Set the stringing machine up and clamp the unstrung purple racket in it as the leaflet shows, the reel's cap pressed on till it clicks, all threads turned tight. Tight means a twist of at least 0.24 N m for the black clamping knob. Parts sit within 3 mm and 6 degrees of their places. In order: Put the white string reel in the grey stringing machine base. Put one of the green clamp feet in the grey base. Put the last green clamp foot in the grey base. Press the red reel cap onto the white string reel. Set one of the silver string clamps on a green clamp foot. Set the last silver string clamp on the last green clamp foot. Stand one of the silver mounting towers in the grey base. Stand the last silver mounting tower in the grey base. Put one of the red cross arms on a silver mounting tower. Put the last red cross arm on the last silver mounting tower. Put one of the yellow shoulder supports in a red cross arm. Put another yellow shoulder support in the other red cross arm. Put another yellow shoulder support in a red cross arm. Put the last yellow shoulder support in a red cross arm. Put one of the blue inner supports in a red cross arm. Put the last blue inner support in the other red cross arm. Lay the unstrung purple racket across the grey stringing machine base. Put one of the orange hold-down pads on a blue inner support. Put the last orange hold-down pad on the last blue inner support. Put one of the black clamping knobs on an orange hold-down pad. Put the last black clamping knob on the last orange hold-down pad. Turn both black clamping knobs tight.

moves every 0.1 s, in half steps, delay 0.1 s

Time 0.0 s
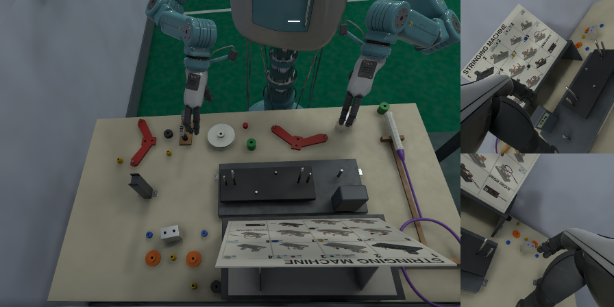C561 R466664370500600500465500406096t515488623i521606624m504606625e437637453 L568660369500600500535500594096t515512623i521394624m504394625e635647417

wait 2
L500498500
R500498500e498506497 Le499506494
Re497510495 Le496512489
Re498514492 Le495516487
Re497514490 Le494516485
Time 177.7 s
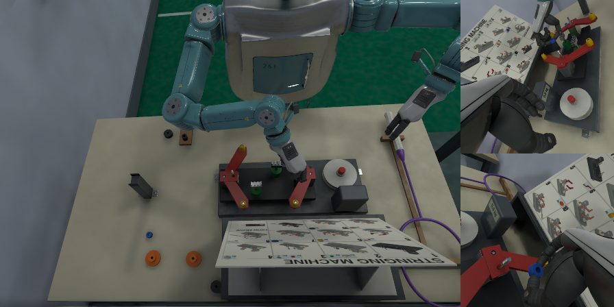C561 R532694336500600500550500413008t517531606i518563607m506545563e450668375 L605677360500600500569500573040t515481624i524426625m506426625e665644432

R535500517
R513500507
hold
hold
hold
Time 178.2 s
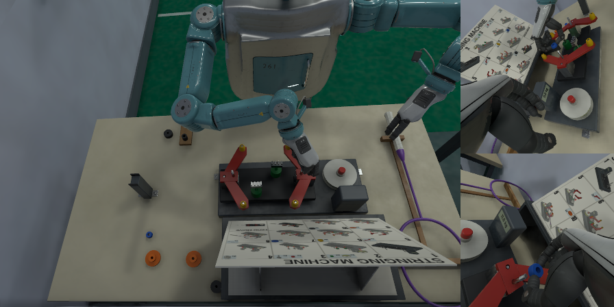C561 R538694339500600500550500413008t517531606i518563607m506545563e457667374 L605677360500600500569500573040t515481624i524426625m506426625e665644432

R500512500
R500524500
R500526500
R500518500
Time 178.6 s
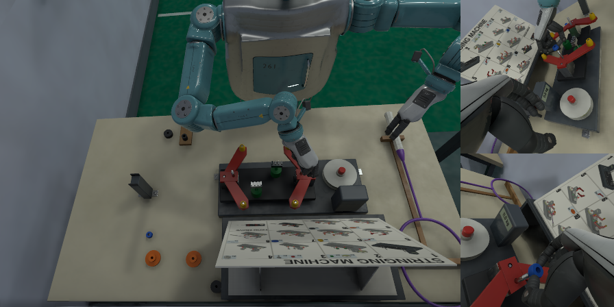C561 R538697339500600500550500413008t517531606i518563607m506545563e457669374 L605677360500600500569500573040t515481624i524426625m506426625e665644432

R500514500
R500512500
R500510500
R500510500
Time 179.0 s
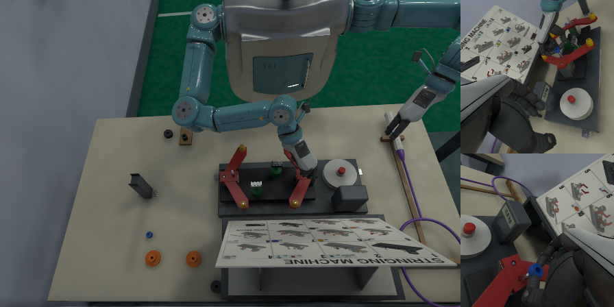C561 R538700339500600500550500413008t517531606i518563607m506545563e457670375 L605677360500600500569500573040t515481624i524426625m506426625e665644432

hold
hold
hold
R498518501
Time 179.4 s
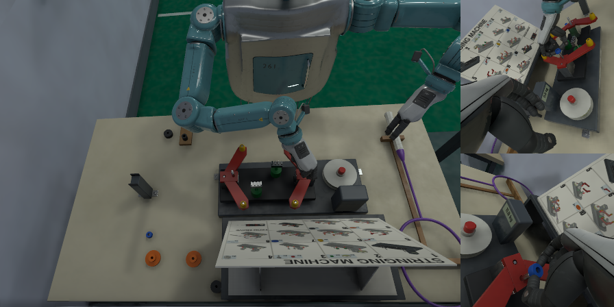C561 R538701339500600500550500413008t517531606i518563607m506545563e457671375 L605677360500600500569500573040t515481624i524426625m506426625e665644432

R498538501
R499544498
R502538499t501504499i501496499
R500524500t500501500i500499500
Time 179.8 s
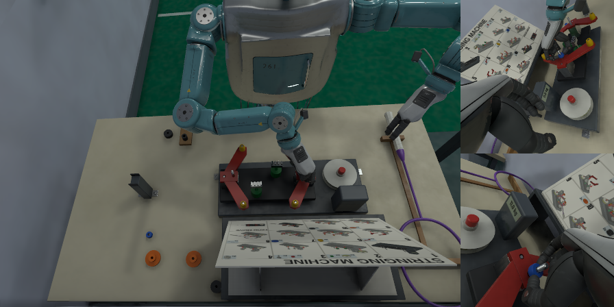C561 R538708339500600500550500413008t517531606i518563607m506545563e456674376 L605677360500600500569500573040t515481624i524426625m506426625e665644432

Rt500499500i500501500
Rt500499500
Rt500498500i500502500
Rt500497500i500503500
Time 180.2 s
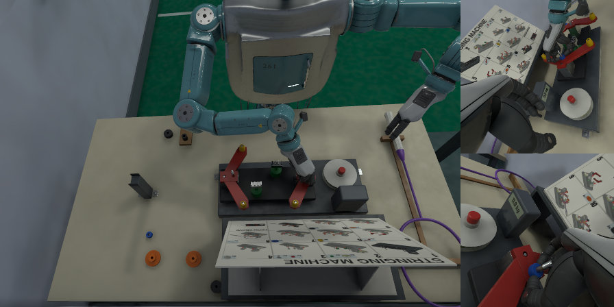C561 R538709339500600500550500413010t517530606i518564607m506545563e456676377 L605677360500600500569500573040t515481624i524426625m506426625e665644432

Rt499495501i499504500
Ri499504500
Rt499496500i499504500
Ri499503501
hold
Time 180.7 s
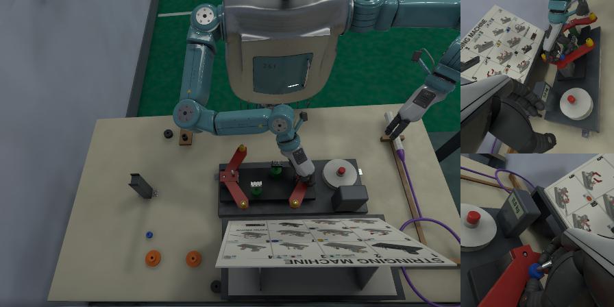C561 R538710339500600500550500413016t517525606i517569607m506545563e456676377 L605677360500600500569500573040t515481624i524426625m506426625e665644432

Rm500499511
Rt501503500i500499500m500499510
Rt501505499i501496499m500500505
Rt501506499i501495499m500500497
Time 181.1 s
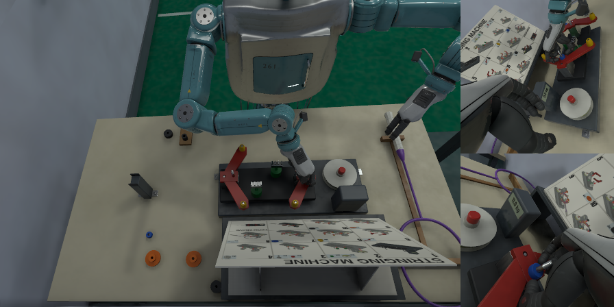C561 R538710339500600500550500413016t517525606i517569607m506543572e456676377 L605677360500600500569500573040t515481624i524426625m506426625e665644432

Rm500500497
R500482500i500499500
R497450499t499497501i499503501m500500502
R481426495t499493502i499506502m500500505e486458487
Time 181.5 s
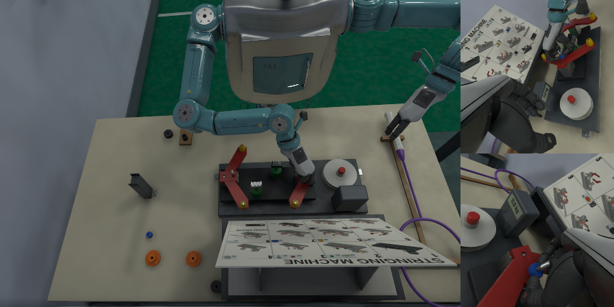C561 R538707339500600500550500413009t517530605i518565606m506543569e456675377 L605677360500600500569500573040t515481624i524426625m506426625e665644432

R454422487t499492501i499507501m500500505e464454493
R426438479e443466505
R407466474e427482518
R399492472e422494528
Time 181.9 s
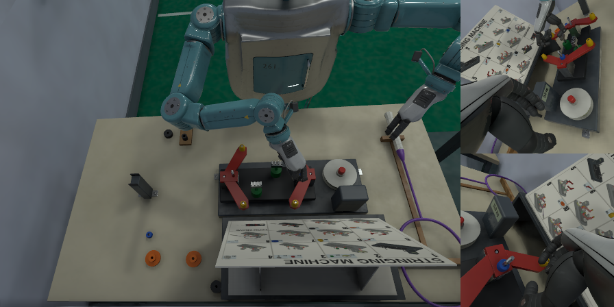C561 R527693336500600500550500413020t516522606i517572607m506543574e449667376 L605677360500600500569500573040t515481624i524426625m506426625e665644432

R397508471
R399516472
R399522472
R397524471
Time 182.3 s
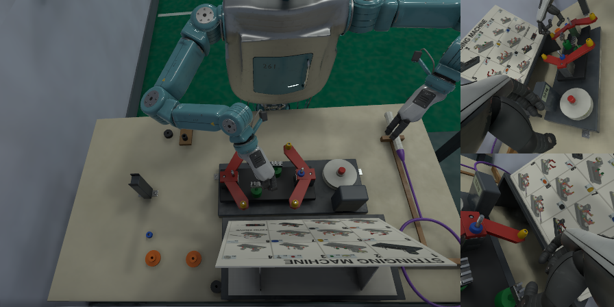C561 R505695330500600500550500413021t516522606i517572607m506543574e433667382 L605677360500600500569500573040t515481624i524426625m506426625e665644432

R397524471
R398522473
R399522472500502500500
R399524472500512500500e461492536
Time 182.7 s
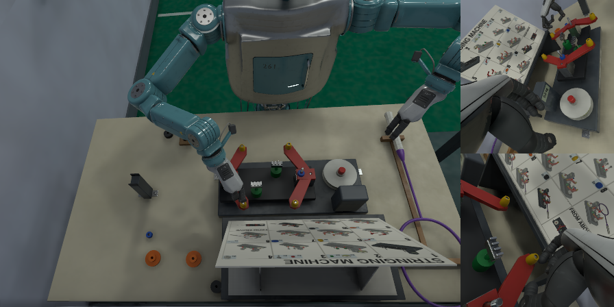C561 R484700324500600500550500413021t516522606i517572607m506543574e421668392 L605677360500600500569500573040t515481624i524426625m506426625e665644432

R399522472500524500500
R398522473500534500500
R398522473500538500500
R399522472500538500500
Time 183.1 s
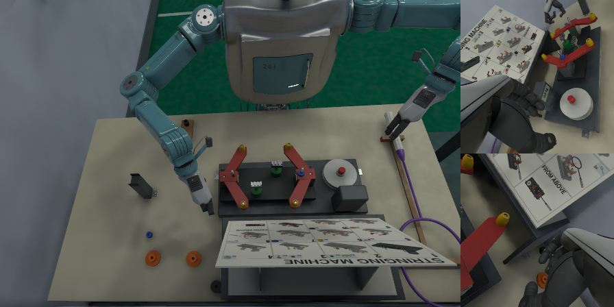C561 R462705318500600501533500405021t516522606i517572607m506543574e414667399 L605677360500600500569500573040t515481624i524426625m506426625e665645432

R399522472498538501500
R399524472499538503500
R397522471499538503500
R399522472500536500500
